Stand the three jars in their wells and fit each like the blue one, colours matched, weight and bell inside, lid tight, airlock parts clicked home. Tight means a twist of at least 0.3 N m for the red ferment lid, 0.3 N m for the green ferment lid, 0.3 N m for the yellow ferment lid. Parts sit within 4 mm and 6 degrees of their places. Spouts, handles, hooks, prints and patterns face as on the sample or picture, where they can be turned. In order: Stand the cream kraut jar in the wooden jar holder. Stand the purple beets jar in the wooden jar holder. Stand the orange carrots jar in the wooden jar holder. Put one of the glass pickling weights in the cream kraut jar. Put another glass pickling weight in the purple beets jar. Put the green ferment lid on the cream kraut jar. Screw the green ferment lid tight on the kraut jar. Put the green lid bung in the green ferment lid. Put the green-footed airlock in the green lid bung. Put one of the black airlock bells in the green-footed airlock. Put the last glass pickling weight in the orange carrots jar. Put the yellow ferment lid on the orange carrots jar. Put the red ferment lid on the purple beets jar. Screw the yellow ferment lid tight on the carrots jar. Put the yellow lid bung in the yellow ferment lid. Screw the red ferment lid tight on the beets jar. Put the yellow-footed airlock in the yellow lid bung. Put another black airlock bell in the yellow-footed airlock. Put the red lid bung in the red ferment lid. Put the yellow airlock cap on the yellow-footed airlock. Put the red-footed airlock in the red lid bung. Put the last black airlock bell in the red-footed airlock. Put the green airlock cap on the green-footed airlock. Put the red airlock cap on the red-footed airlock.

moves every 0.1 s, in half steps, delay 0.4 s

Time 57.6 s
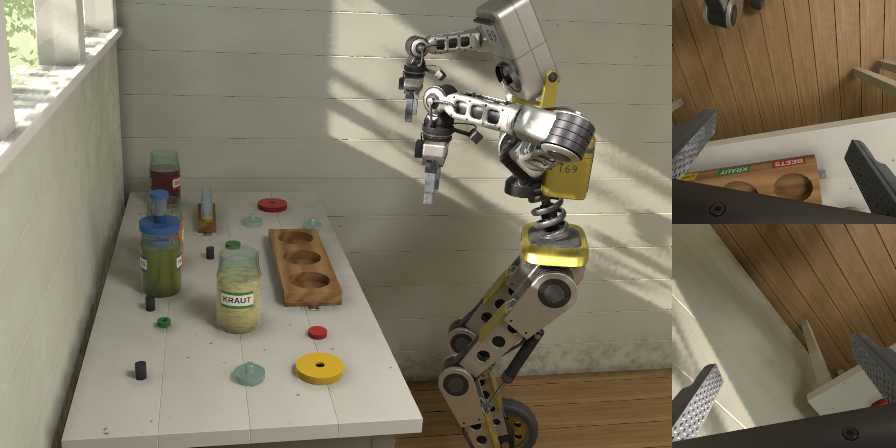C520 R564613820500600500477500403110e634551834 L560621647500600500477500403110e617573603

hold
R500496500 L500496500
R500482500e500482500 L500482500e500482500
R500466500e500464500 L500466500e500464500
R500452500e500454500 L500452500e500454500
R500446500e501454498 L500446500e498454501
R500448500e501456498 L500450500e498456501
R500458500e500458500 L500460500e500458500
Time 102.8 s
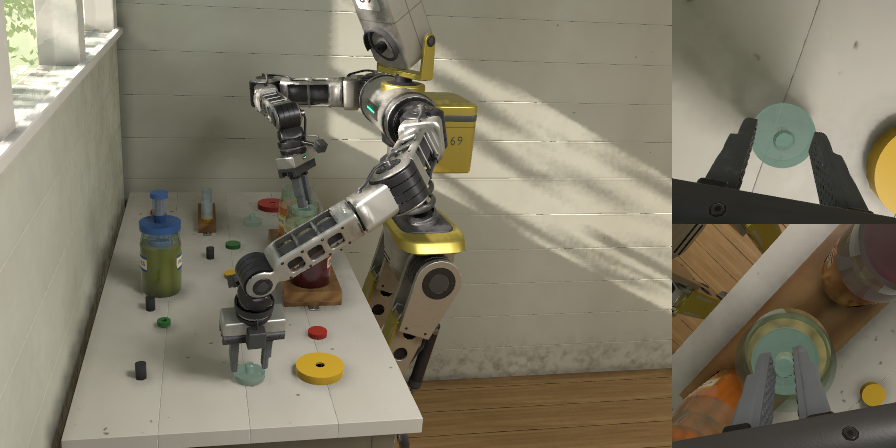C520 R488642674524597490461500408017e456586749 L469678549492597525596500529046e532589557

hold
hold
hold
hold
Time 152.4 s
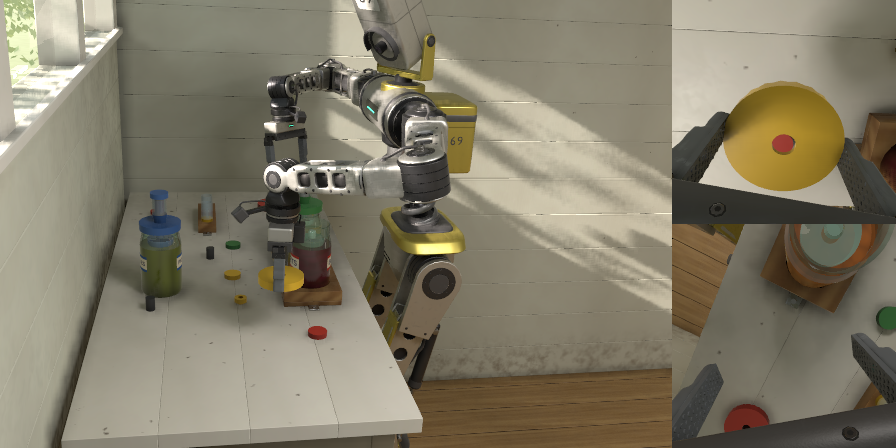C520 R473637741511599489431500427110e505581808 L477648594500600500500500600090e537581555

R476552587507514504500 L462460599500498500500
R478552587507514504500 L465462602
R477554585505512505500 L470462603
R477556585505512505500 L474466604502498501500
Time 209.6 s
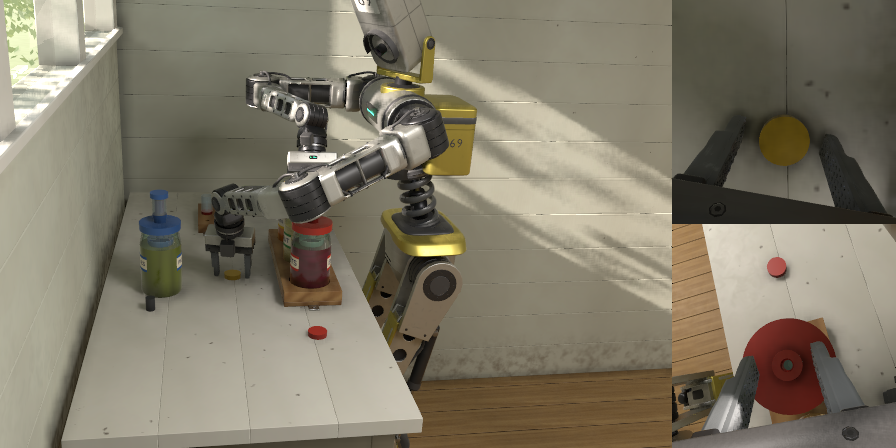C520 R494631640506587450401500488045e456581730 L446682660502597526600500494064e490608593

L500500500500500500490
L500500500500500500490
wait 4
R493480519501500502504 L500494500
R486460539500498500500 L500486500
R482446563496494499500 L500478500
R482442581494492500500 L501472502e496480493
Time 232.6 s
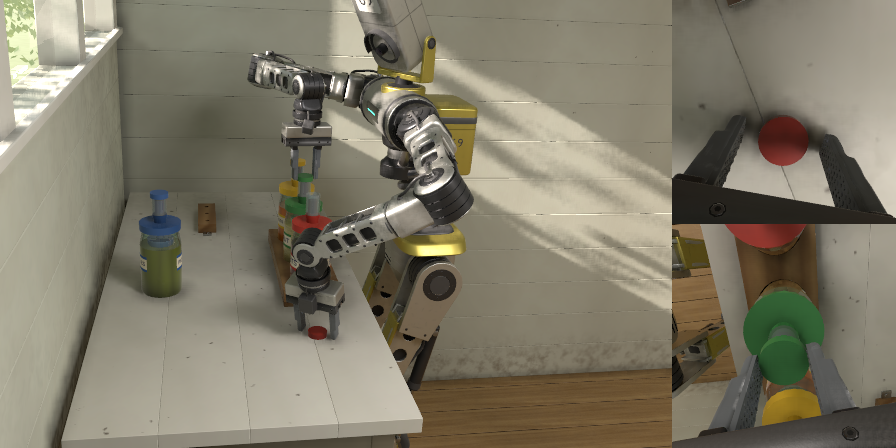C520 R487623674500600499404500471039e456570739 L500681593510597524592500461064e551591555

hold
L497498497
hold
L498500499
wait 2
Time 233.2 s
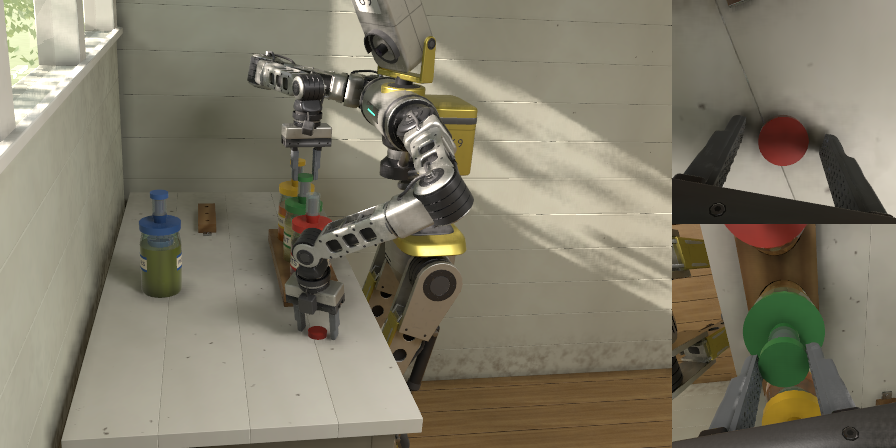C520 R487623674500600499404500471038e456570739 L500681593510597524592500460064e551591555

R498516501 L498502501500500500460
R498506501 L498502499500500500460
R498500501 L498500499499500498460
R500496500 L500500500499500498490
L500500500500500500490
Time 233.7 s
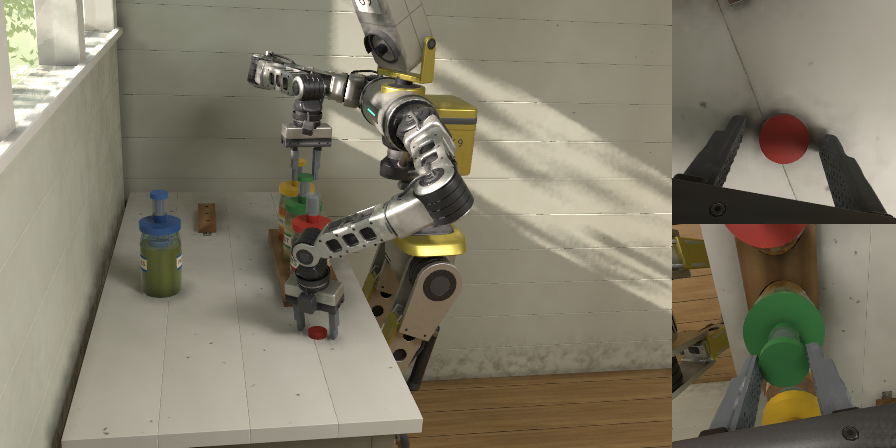C520 R487623674500600500404500471038e456570739 L500681592510597524592500461047e551591555

L500500500500500500490
hold
hold
hold
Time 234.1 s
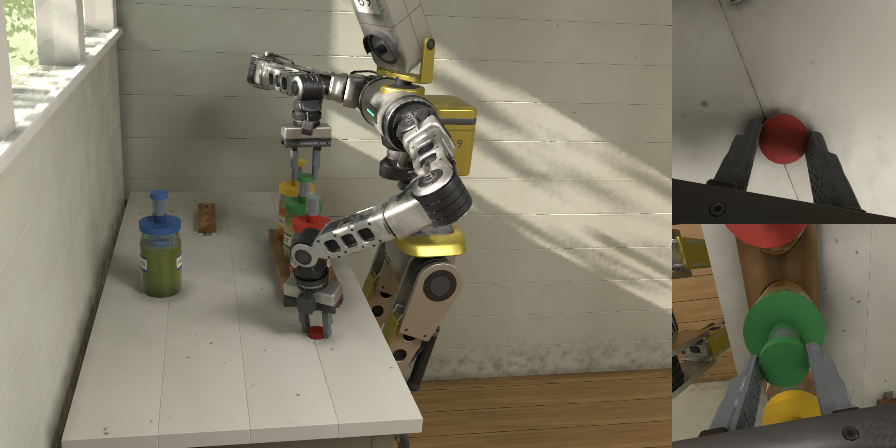C520 R487623674500600500404500471038e456570739 L499681592510597524592500461039e551591555

hold
hold
L502502499
L502502501
L502502501
L502502501
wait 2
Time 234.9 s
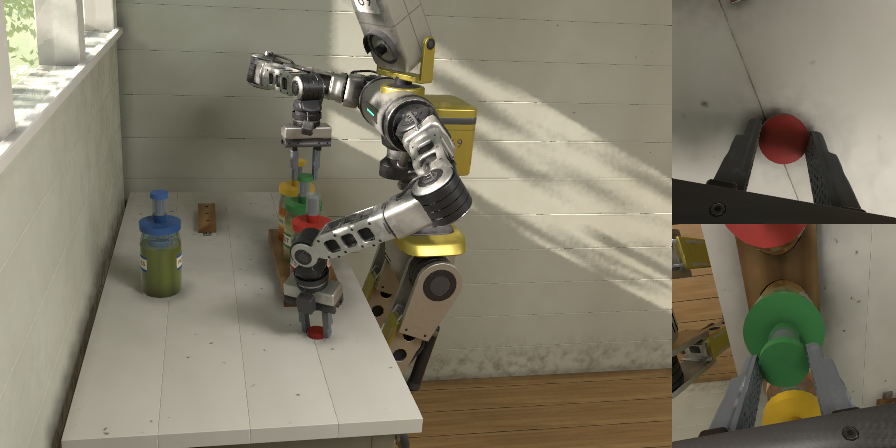C520 R487623674500600500404500471038e456570739 L499681592511597524592500461039e551591555

R500496500500500500520 L502490499
L500474500
L497454505500502500500
R500498500 L494440510500506500500
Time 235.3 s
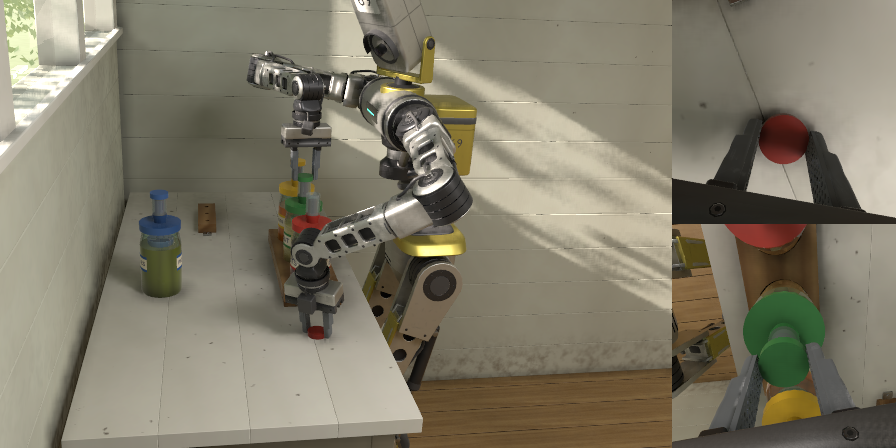C520 R487623674500600500404500471038e456570739 L500681593510597524592500461039e551591555

R500484500 L489422520500510500500
R499470502 L486408526500510500500
R493474506498508501500 L486402535500510500500
R488486509494518500500 L486402539500510500500
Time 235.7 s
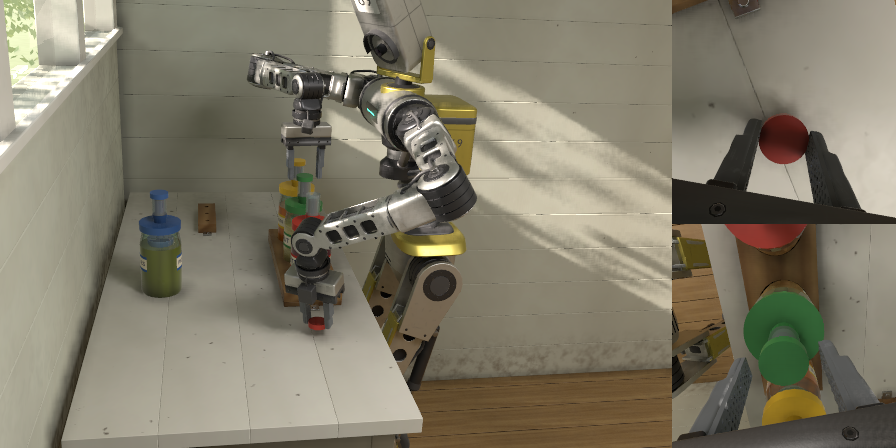C520 R487622674500600500404500471058e456570739 L499673594511597524591500459039e553588554

R479490516491526498500 L485404543502510499500e472490497
R473486522489532499500 L485406545502510499500
R466484528489534499500 L486408549500508500500
R457484532489536499500 L489410553499508498500
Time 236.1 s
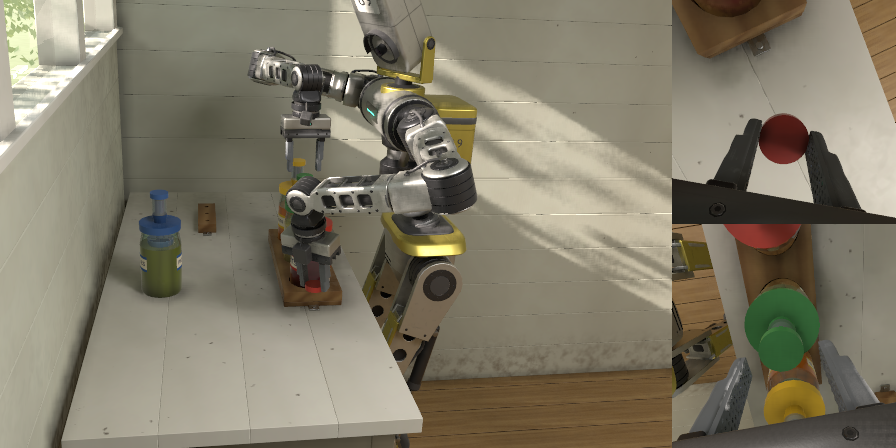C520 R486617675500600498403500477058e457568742 L496652600512597522588500452039e552586554

R443486536487536499500 L490412556
R432488541486534502500 L494416562502504499500
R425494545485532504500 L498424571
R423498543485530504500 L500434579
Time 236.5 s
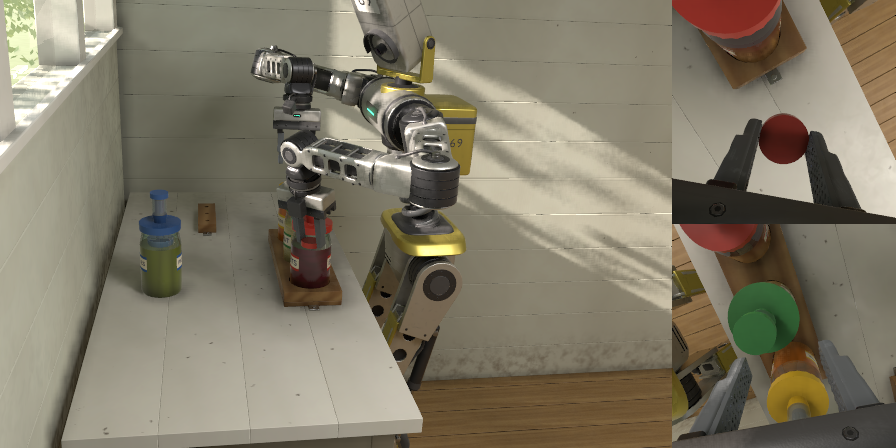C520 R479614681500599490400500502058e459568755 L494632610513597521585500447039e543584554

R440502533486524504500 L505458588e412482528
R464502520490516503500 L508484591500498500500e418482534
R486500508497508503500e509496512 L507508573e434496530
L503522549502500499500e458508522
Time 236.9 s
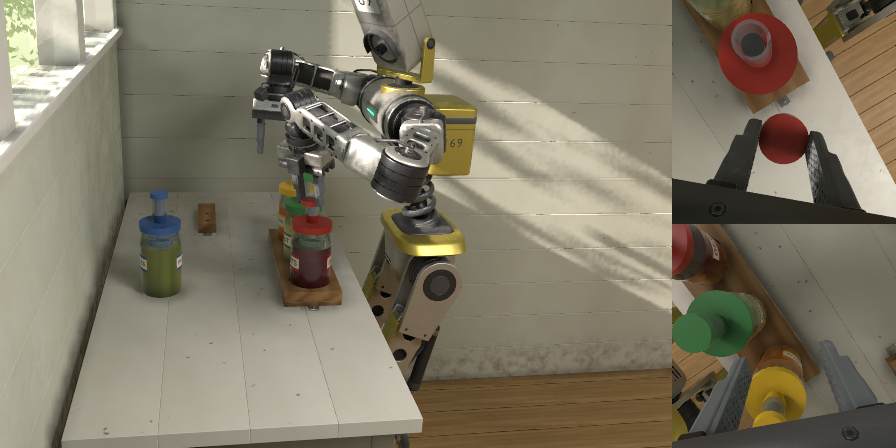C520 R463612690495598479403500526058e464572772 L493616625514597522584500445039e527582558

R501500498500502500500 L502518522
hold
R500500500500500500500 L500500500
hold
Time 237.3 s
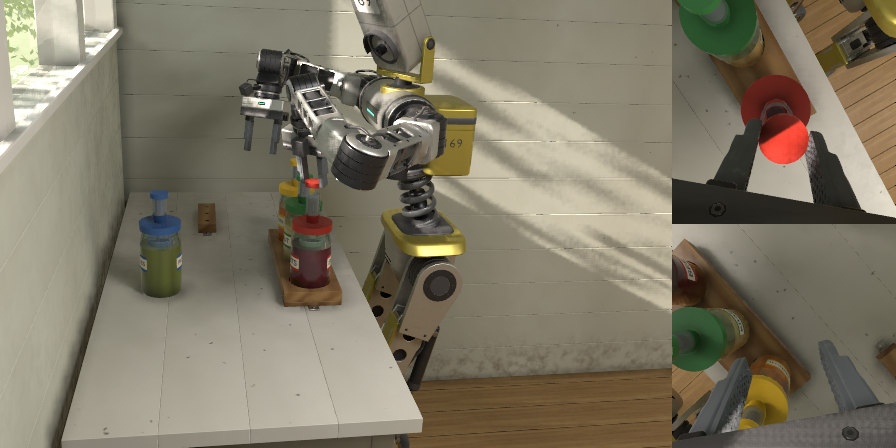C520 R458612692491597476406500533058e467572776 L494616641514597521584500445039e513581564

hold
hold
hold
L498500501
hold
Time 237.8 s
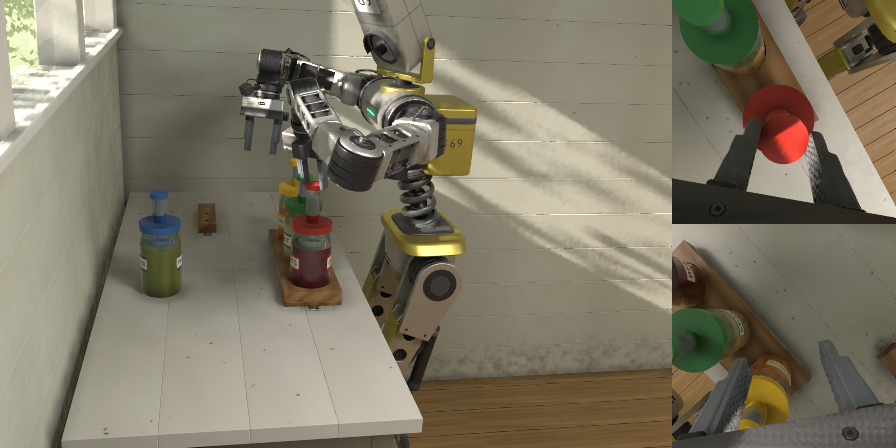C520 R458612692491597476406500534058e467572776 L494617641514597522584500445039e512581564

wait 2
L500510500
L500520500
L499524498
L500524500
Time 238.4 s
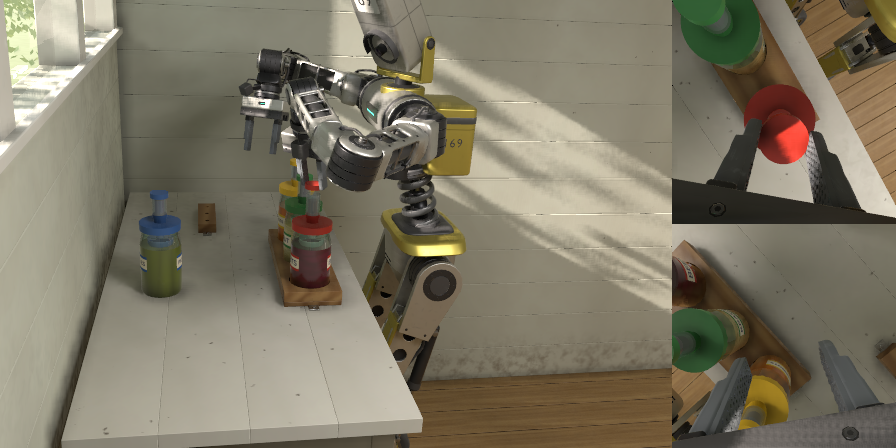C520 R458612692491597476406500534058e467572776 L494617641514597522584500445039e512581564

L500526500
L500524500
L499528498
L499532498
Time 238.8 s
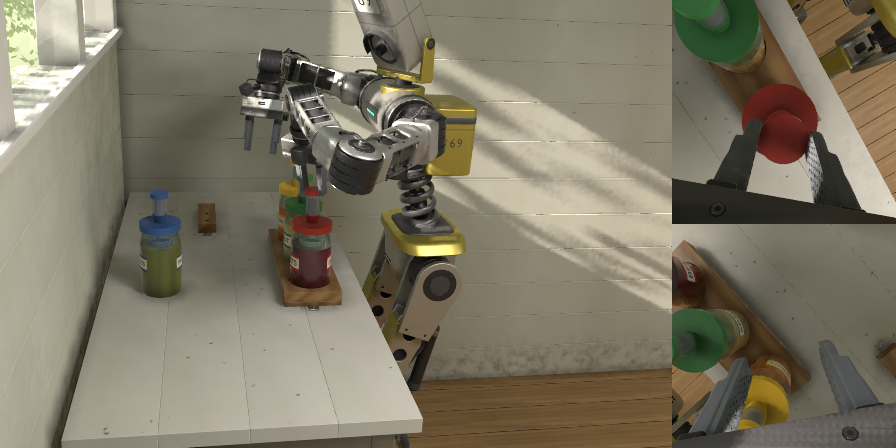C520 R458612692491597476406500534058e467572776 L494621641514597522584500445039e513583564

hold
L502530499
R498500499
hold
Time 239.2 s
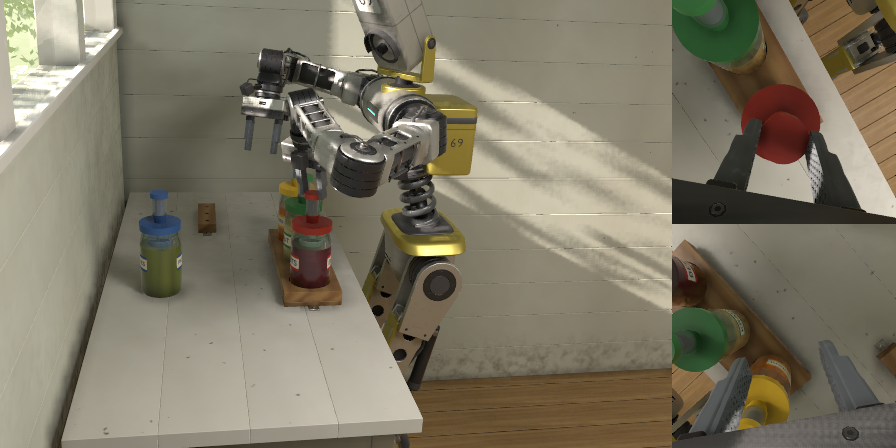C520 R459612692491597476406500534058e467572776 L494622641514596523584501446039e513584564

L500524500
L500516500
L502506499
L502500499
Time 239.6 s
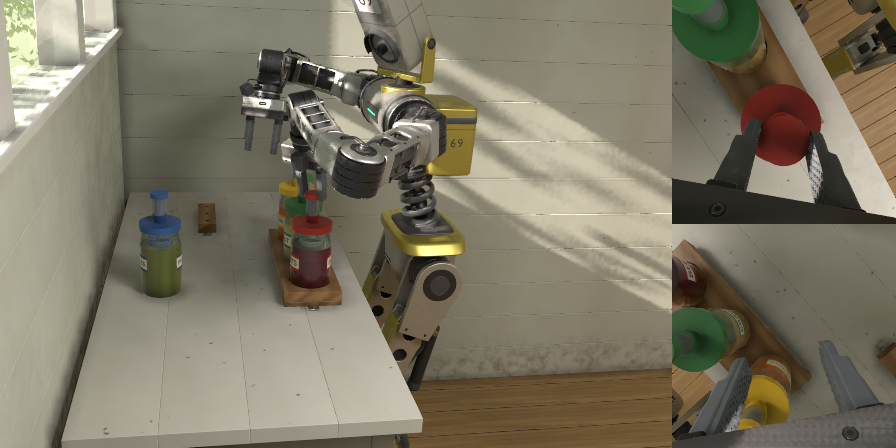C520 R459612692491597476406500534058e467572776 L494623641514596523584501446039e514585564

L500496500
hold
L499494498
hold
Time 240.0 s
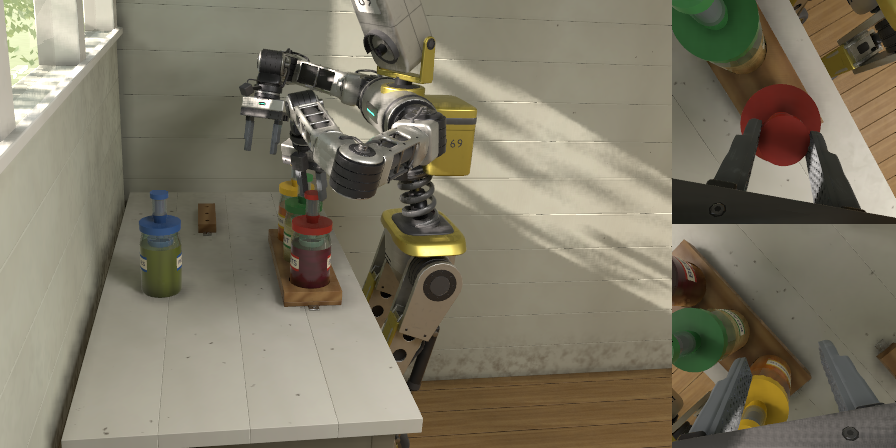C520 R458612692491597476406500534058e467572776 L494623641514596522584501446038e513585564

hold
R474500497500500500540 L500494500498500501520
R448500491500500500540
R441502489500500500540
R450502491500500500513 L499498498499500498500
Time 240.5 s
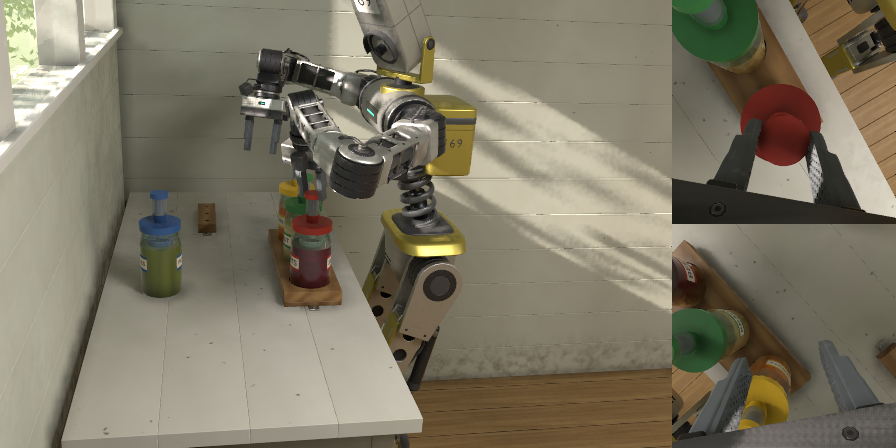C520 R458612692491597476406500534058e467572776 L494623641514596522584501445038e513585564

R470502496 L502486499
L502468499500500500540
L501450502500500500540
L498438501500500500522
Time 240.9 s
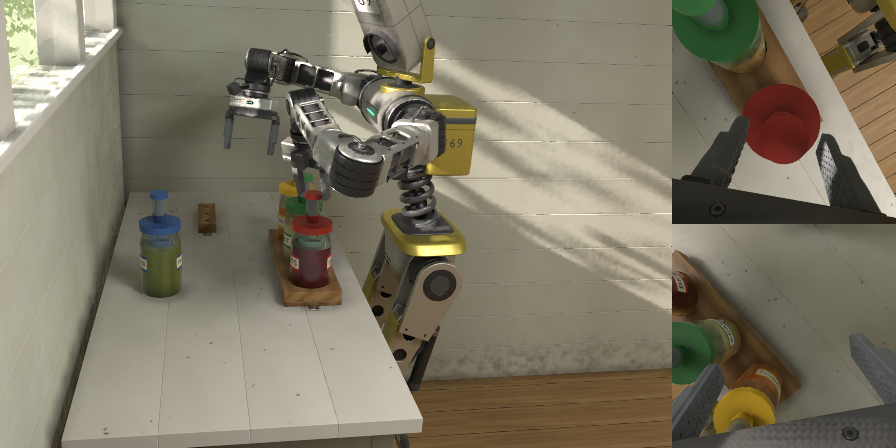C520 R449612690491597476406500534110e465573773 L494622641514597522584500445058e513584564

L499424502
L501414502e487454512
L502424499e494456508
L501444498
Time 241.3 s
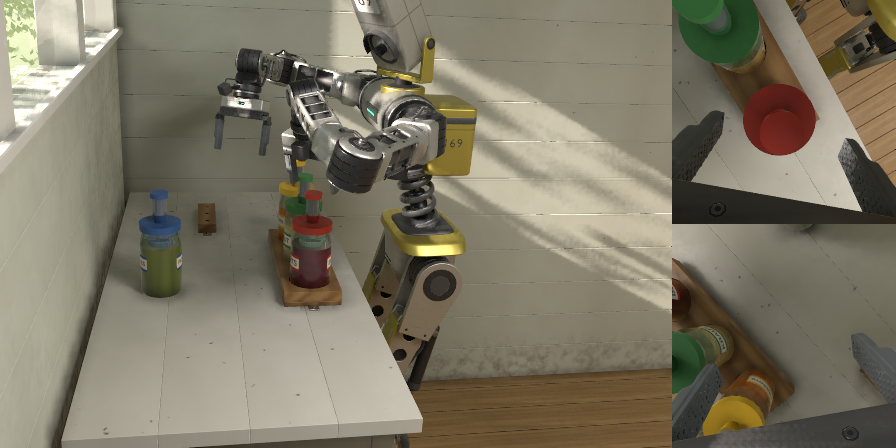C520 R446612690491597476406500534110e465573773 L494614641514597522584500445098e511580565

L499472498
L500490500
hold
hold
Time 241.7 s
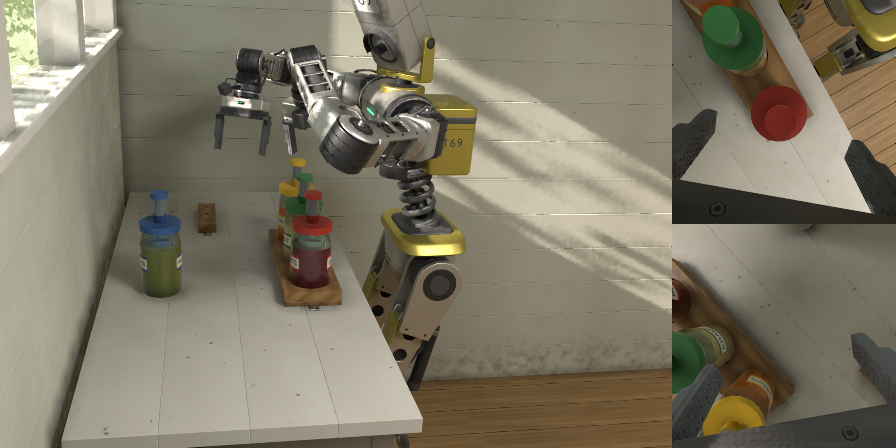C520 R446613690491597476406500534110e465573773 L494598641514597522584500445110e509571567

hold
hold
hold
hold
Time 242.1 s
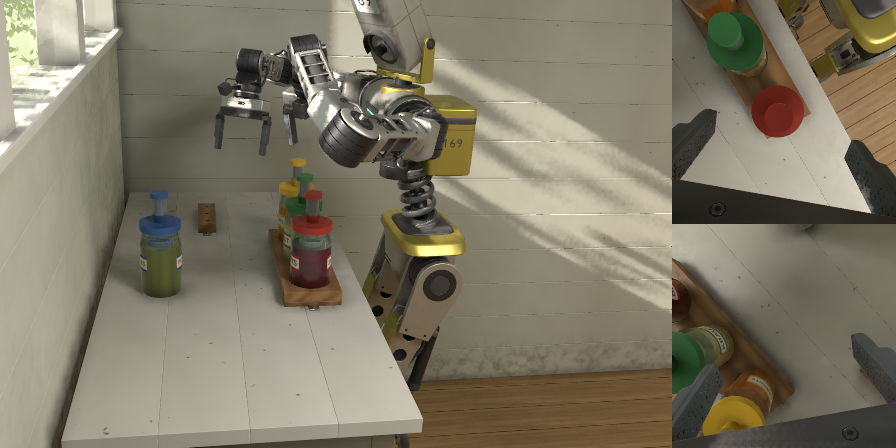C520 R446612690491597476406500534110e465573773 L494595641514597522584500445110e509571567

hold
hold
hold
hold
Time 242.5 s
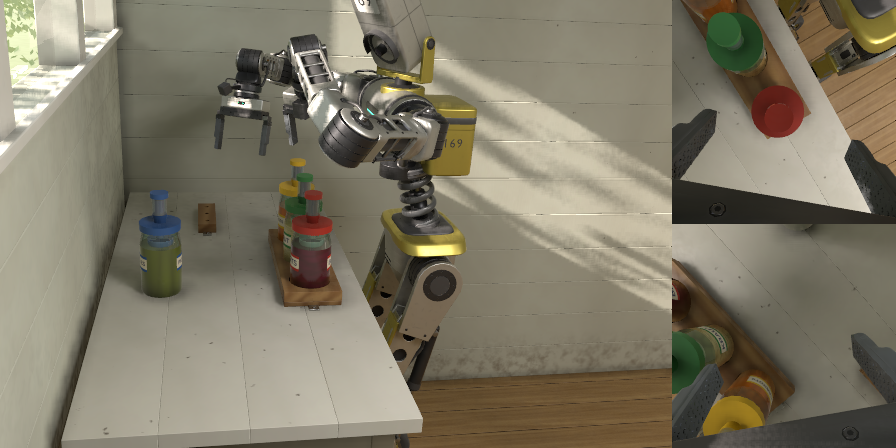C520 R446612690491597476406500534110e465573773 L494595641514597522584500445110e509571567

hold
hold
hold
hold
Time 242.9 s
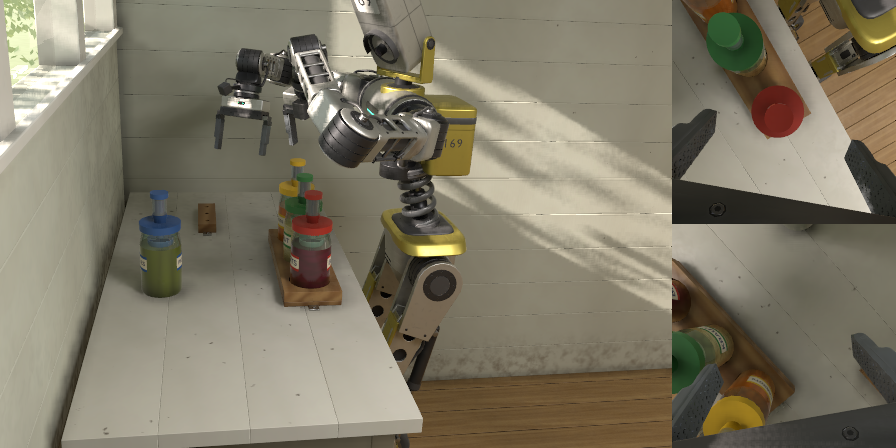C520 R446612690491597476406500534110e465573773 L494595641514597522584500445110e509571567

done
